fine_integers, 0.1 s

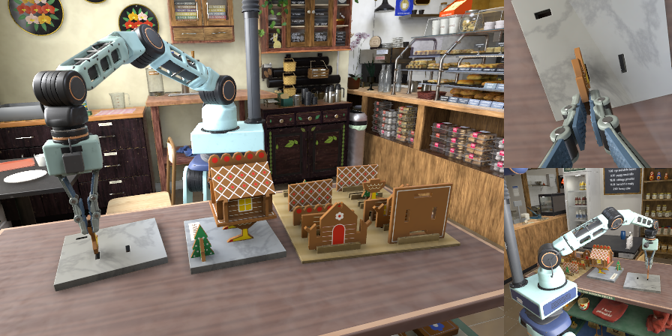R 648 -237 109, 0 0 -100, -38 92 0, 7. Base. Camera 1284 114 427, -95 0 -31, 1 100 -4
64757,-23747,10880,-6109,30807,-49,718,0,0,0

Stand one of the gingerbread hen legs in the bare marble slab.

64943,-23623,10380,-6110,30808,-47,670,4,-5,0
